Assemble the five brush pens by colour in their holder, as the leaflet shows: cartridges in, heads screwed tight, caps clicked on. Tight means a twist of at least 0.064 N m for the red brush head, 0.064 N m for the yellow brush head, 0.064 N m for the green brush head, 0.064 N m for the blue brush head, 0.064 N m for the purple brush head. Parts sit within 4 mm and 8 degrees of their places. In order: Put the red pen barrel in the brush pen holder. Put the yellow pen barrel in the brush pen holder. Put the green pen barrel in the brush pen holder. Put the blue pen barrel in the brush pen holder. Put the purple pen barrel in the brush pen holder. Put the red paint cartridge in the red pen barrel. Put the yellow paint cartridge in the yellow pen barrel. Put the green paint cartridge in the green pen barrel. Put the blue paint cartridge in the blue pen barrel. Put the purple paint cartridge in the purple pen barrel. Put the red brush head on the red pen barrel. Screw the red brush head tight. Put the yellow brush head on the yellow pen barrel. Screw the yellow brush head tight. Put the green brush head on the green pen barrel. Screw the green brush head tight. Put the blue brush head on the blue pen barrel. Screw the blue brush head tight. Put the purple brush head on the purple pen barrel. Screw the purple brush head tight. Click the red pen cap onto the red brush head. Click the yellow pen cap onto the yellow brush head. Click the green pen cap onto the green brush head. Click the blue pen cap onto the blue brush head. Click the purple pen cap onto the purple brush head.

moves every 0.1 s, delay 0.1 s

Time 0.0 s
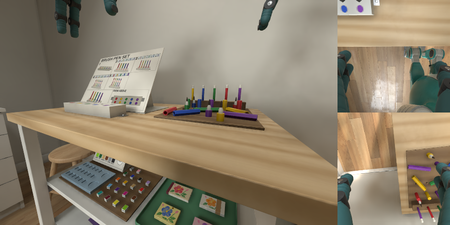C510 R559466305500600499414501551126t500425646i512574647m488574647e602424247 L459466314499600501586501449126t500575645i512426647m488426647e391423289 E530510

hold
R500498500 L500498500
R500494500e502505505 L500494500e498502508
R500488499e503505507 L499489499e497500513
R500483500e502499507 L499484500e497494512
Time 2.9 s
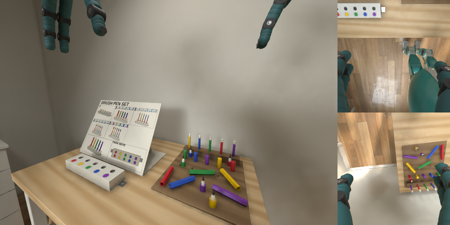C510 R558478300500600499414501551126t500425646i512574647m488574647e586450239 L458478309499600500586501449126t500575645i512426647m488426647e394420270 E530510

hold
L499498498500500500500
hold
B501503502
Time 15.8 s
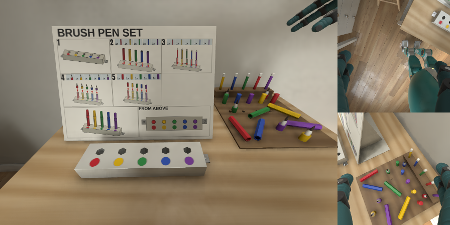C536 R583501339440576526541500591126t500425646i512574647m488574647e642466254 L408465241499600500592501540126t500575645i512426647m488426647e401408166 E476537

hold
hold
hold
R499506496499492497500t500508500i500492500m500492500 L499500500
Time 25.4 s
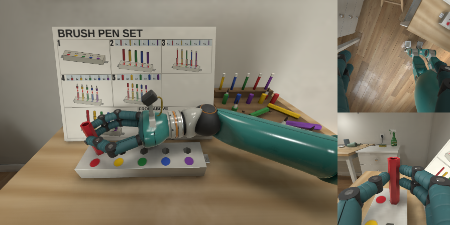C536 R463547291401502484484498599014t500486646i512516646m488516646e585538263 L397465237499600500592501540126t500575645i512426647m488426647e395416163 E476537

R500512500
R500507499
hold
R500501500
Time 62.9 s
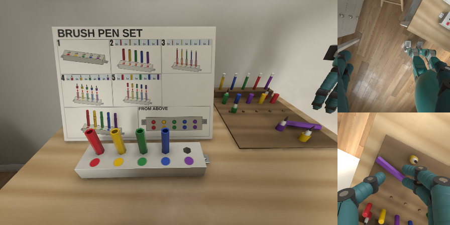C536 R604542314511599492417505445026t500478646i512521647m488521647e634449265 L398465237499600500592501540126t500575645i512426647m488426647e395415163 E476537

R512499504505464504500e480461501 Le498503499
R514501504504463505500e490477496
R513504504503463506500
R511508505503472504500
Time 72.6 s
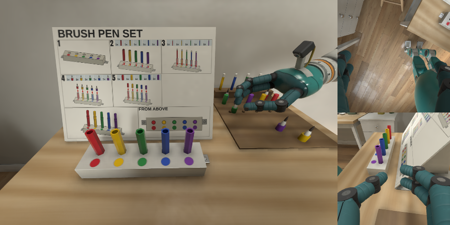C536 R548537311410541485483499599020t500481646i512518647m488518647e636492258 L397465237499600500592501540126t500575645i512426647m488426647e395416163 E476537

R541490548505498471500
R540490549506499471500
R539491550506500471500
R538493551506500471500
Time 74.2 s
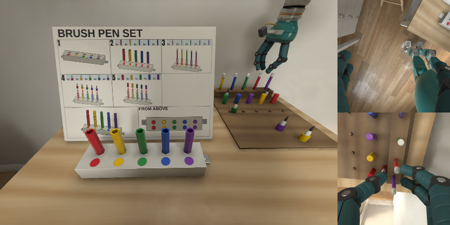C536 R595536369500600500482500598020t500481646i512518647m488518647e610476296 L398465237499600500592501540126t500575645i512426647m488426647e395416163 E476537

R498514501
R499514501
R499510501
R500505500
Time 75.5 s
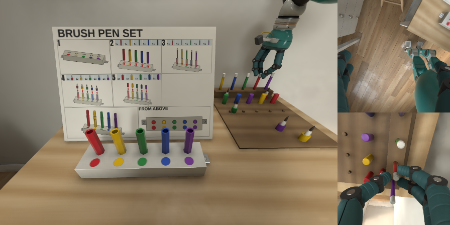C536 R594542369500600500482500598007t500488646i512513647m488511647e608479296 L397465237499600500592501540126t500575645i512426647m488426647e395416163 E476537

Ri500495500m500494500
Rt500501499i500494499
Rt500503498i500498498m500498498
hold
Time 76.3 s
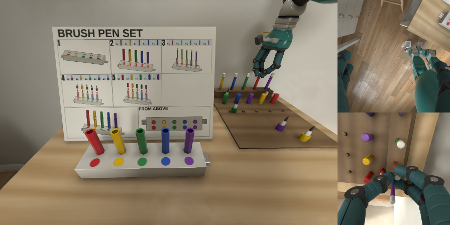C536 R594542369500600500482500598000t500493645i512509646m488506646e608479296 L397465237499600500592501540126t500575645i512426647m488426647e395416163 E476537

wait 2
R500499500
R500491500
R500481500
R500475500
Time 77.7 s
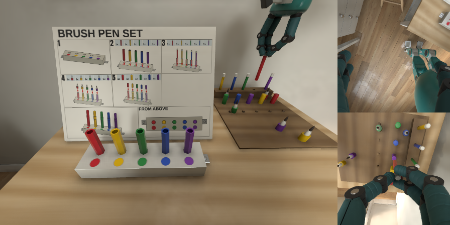C536 R579519353500600501482499598000t500493645i512509647m488506646e618467289 L397465237499600500592501540126t500575645i512426647m488426647e395416163 E476537

R455495452
R454496453
R453496453
R452497455e484506514
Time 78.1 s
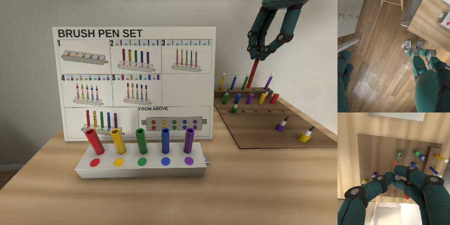C536 R557516330500600501482499598000t500493645i512509647m488506646e620466288 L398465237499600500592501540126t500575645i512426647m488426647e395416163 E476537

R451498457
R447498461
R444498466e457507529
R441497472499500500500e449498530
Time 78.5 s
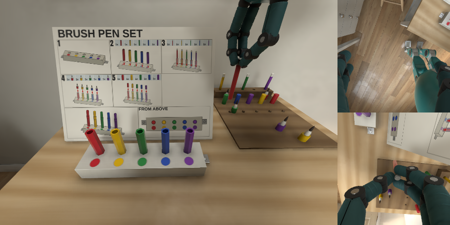C536 R535515312500600501482499598000t500493645i512509647m488506646e610470296 L398465237499600500592501540126t500575645i512426647m488426647e395416163 E476537

R439496476e443494527
R438495480e439493523
R438496482e438489517
R437497483e436493512
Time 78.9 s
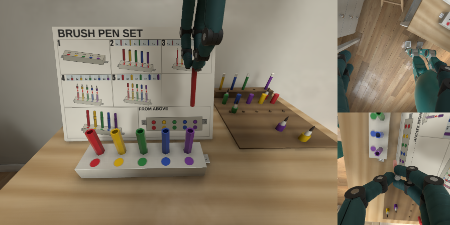C536 R509513302501600500482500598000t500493645i512509647m488506646e586468308 L398465237499600500592501540126t500575645i512426647m488426647e395416163 E476537

R437495483
R437496482
R438496483
R440497483
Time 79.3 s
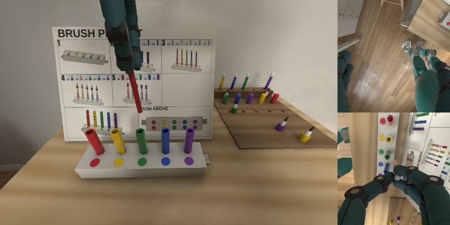C536 R482511295501600500482500598000t500493645i512509647m488506646e557466311 L397465237499600500592501540126t500575645i512426647m488426647e395416163 E476537

R445499484
R462507489
R480515495
R494512499
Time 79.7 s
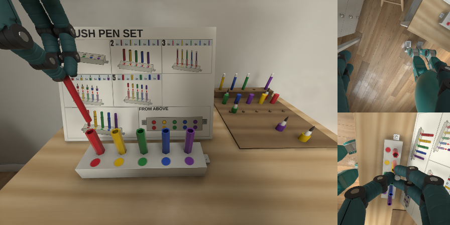C536 R462513290501600500482500598000t500493645i512509647m488506646e534465307 L397465237499600500592501540126t500575645i512426647m488426647e395416163 E476537

R499505500
hold
R500500500
hold
R501504501501500502500
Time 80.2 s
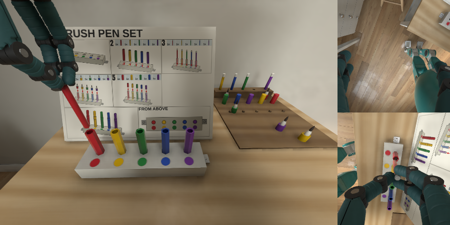C536 R461515290500600500482500598000t500493645i512509647m488506646e533467306 L397465237499600500592501540126t500575645i512426647m488426647e395416163 E476537

R501508502501500504500
R501510501501500503500
R500510500
R500512499
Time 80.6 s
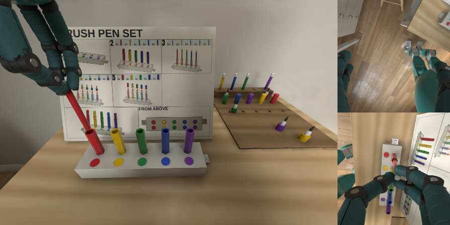C536 R461518290496600502482498598000t500493645i512509647m488506646e535469307 L398465237499600500592501540126t500575645i512426647m488426647e395416163 E476537

R500515500
R500522500
R500528500
R500530500e502513499
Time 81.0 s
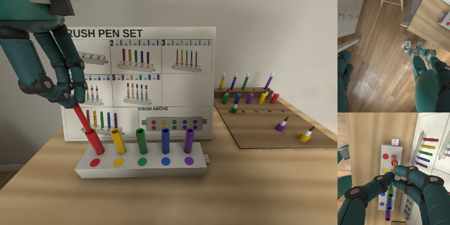C536 R461523290496600502482498598000t500493645i512509647m488506646e536473306 L397465237499600500592501540126t500575645i512426647m488426647e395416163 E476537

R500529500
R500524501
R500517500
R500508500
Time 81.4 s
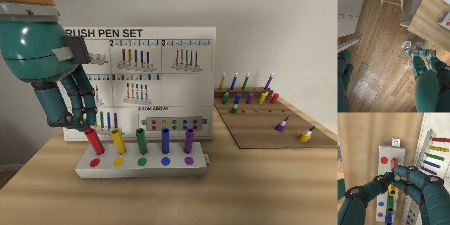C536 R461537290497600502482498598000t500493645i512509647m488506646e536479306 L397465237499600500592501540126t500575645i512426647m488426647e395416163 E476537

hold
hold
hold
Rt500501499i500499499m500500501
Rt500496500i500503500m500505501
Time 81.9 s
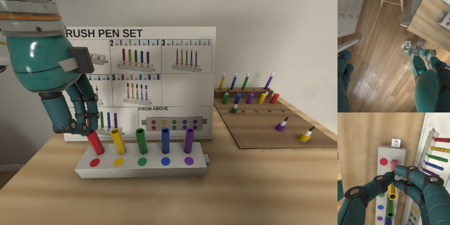C536 R461539290496600502482498598000t500493645i512509647m488506646e536480306 L397465237499600500592501540126t500575645i512426647m488426647e395416163 E476537

Rt500490500i500508500m500510500
Rt500488500i500509500m500511500
Ri500508500m500511500
Ri500504500m500506500
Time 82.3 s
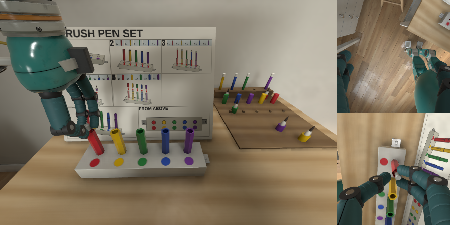C536 R461539290496600502482498598012t500485645i512515646m488513646e536480306 L397465237499600500592501540126t500575645i512426647m488426647e395416163 E476537

Ri500501500m500502500
hold
R500494500
R500482500
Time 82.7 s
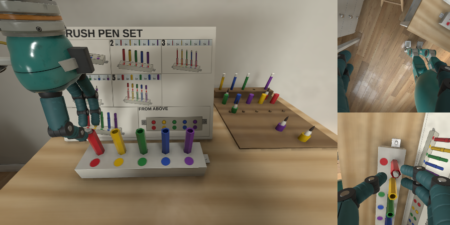C536 R461539290496600502482498598021t500481645i512518646m488519646e536480306 L397465237499600500592501540126t500575645i512426647m488426647e395416163 E476537

R509475501
R524477504500501500500
R542486508
R556494510500502500500
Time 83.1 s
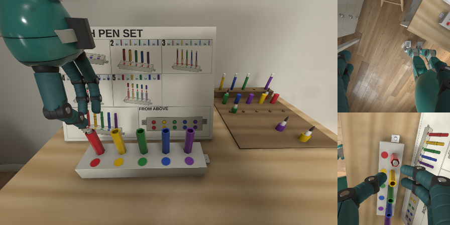C536 R466531291496600502482497598021t500481645i512518646m488519646e541476308 L397465237499600500592501540126t500575645i512426647m488426647e395416163 E476537

R563500511500503500500e563497508
R565502511e567495503
R565502511499502499500
R566502511499502499500
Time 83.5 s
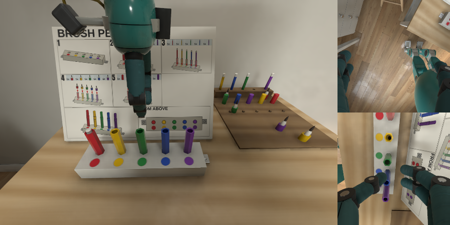C536 R492529295496600502485497599021t500481645i512518646m488519646e567475311 L397465237499600500592501540126t500575645i512426647m488426647e394416163 E476537

R565502512500502499500
R565502513500503499500
R564502517500503499500
R561501523499503499500
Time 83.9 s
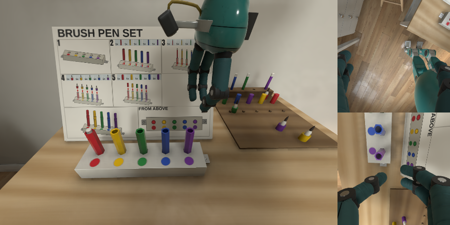C536 R520530300496600502489498599021t500481645i512518646m488519646e597471304 L398465237499600500592501540126t500575645i512426647m488426647e394416163 E476537

R557500531499504499500
R552499539500504499500
R547499546500505499500
R541499551500505499500e510488489
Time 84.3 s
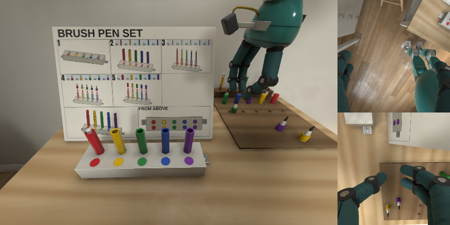C536 R542530310497600501494499600021t500481645i512518646m488519646e617462290 L397465237499600500592501540126t500575645i512426647m488426647e394416163 E476537

R535499556500505499500
R531498559500504499500
R520499560
R505499563500499499500
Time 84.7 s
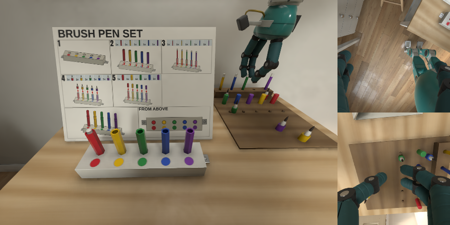C536 R561530336498600500502500600021t500481645i512518646m488519646e619460288 L397465237499600500592501540126t500575645i512426647m488426647e395416163 E476537

R491502562500497499500
R481505559500495498500
R480510545501495498500
R486517525501497499500
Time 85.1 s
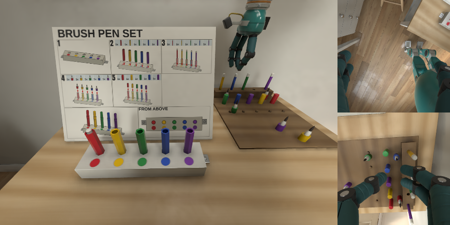C536 R560531362499600499498501600021t500481645i512518646m488519646e603468301 L397465237499600500592501540126t500575645i512426647m488426647e395416163 E476537

R494518510
hold
R499502500501499500500
R499500500
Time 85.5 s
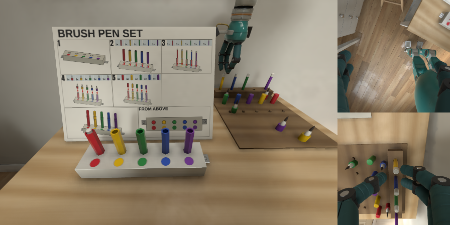C536 R557536369500600499495501600021t500481645i512518646m488519646e594472305 L398465237499600500592501540126t500575645i512426647m488426647e395416163 E476537

hold
R500504500
R500511500
R500514500
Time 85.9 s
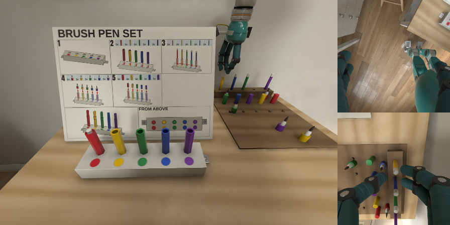C536 R557537369500600500495500600021t500481645i512518646m488519646e594472304 L397465237499600500592501540126t500575645i512426647m488426647e395416163 E476537

R500512500
R499507500
R499503500
R500501500
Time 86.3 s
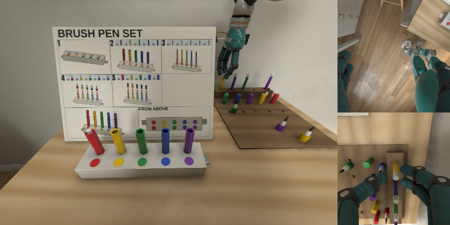C536 R557542369500600500494500600021t500481645i512518646m488519646e594475304 L397465237499600500592501540126t500575645i512426647m488426647e395416163 E476537

hold
hold
Rt500504500i500496500m500496500
R501499499
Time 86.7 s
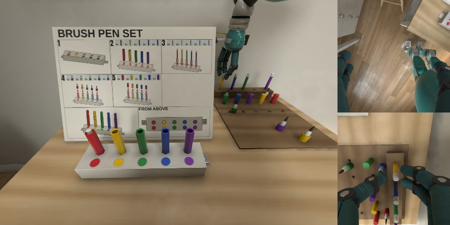C536 R557542369500600500494500600021t500481645i512518646m488518646e594475304 L397465237499600500592501540126t500575645i512426647m488426647e395416163 E476537

Ri500495500m500496500
Rt500504500i500495500m500496500
Ri500495500m500496500
Rt500504500i500495500m500496500
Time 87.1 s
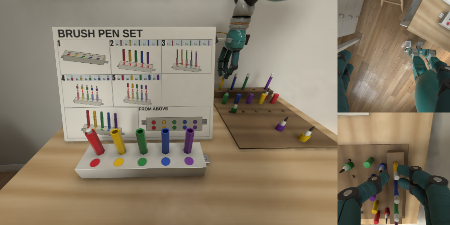C536 R557542369500600500495500600010t500486645i512512646m488513646e594475304 L397465237499600500592501540126t500575645i512426647m488426647e395416163 E476537

Rt500504500i500495500m500496500
Ri500495500m500496500
Rt500504501i500495500m500495500
Rt500504501m500495500
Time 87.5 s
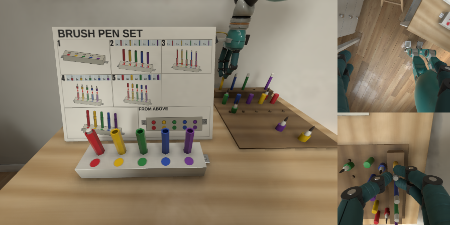C536 R557542369500600500495500600001t500490645i512507647m488509647e594475304 L397465237499600500592501540126t500575645i512426647m488426647e395416163 E476537

Rt500500499i500499500m500499500
R500499500t500501499i500499499m500499499
R500491500t500503499i500496499m500497499e501492501
R500482500t500504499
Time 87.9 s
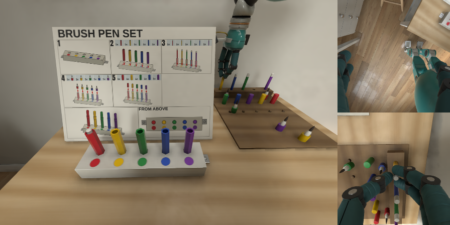C536 R557542369500600500494500600000t500490645i512505647m488508647e594475304 L397465237499600500592501540126t500575645i512426647m488426647e395416163 E476537

R500476500
R500473499
R498467493
R495461484
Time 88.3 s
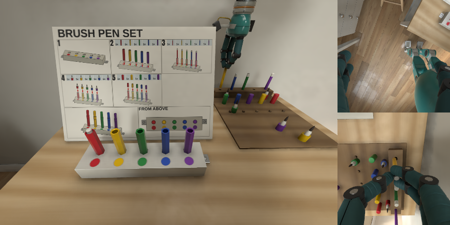C536 R557531368500600500494500600000t500492645i512503646m488507647e595469304 L398465237499600500592501540126t500575645i512426647m488426647e395416163 E476537

R490465467
R485475451
R482483442e524485485
R481488440499501500500e520486487
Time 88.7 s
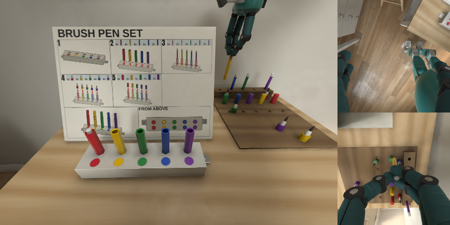C536 R553518355500600501494499600000t500492645i512503646m488507647e603463300 L397465237499600500592501540126t500575645i512426647m488426647e395416163 E476537

R480491440499501500500
R479495438
R477495439
R475498440499501500500
